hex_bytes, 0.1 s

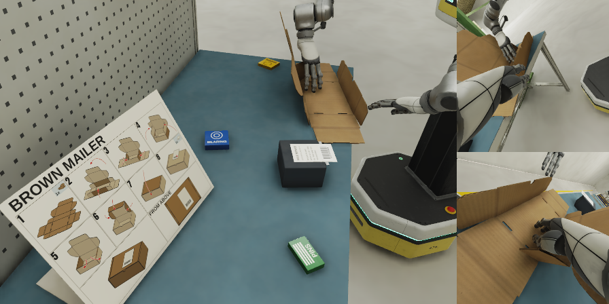R 315 669 1290, -5 99 13, 21 13 -97, 36, tips 26 88 116, 34 136 121, 6 145 128, -22 136 123. L 532 647 897, -2 100 5, 42 6 -91, 39, tips 30 -105 101, 29 -155 105, 5 -165 110, -19 -156 106. Base. Camera 1540, 0 63 77, 100 0 0

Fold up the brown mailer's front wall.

800800800800800800CBE80080080080080080080080080080080080075C8AD7D37738067719F9800800800800800800800800800800800800800800800
